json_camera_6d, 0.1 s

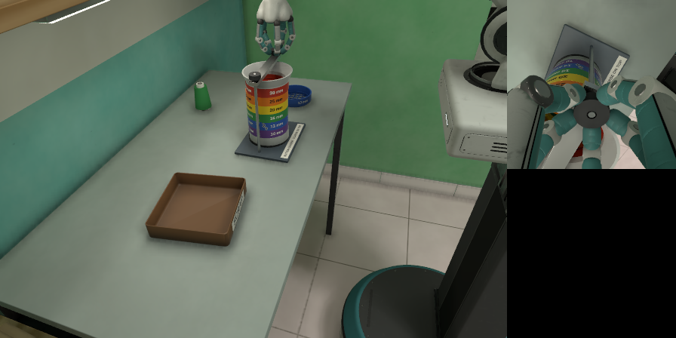R 68 -370 1117, 6 79 61, 65 43 -62, 26, tips 0 -22 147, 21 -7 146, 12 17 146, -11 17 146, -20 -7 146. Camera 671, -6 -79 -61
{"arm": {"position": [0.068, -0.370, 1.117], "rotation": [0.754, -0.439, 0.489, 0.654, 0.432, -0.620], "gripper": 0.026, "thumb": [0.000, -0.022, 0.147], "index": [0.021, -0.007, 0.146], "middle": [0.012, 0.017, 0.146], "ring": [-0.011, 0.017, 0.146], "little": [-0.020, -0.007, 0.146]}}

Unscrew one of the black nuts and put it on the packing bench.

{"arm": {"position": [0.069, -0.371, 1.117], "rotation": [0.803, -0.405, 0.438, 0.593, 0.465, -0.657], "gripper": 0.027, "thumb": [0.000, -0.022, 0.147], "index": [0.021, -0.007, 0.145], "middle": [0.013, 0.017, 0.146], "ring": [-0.011, 0.018, 0.146], "little": [-0.020, -0.007, 0.145]}}
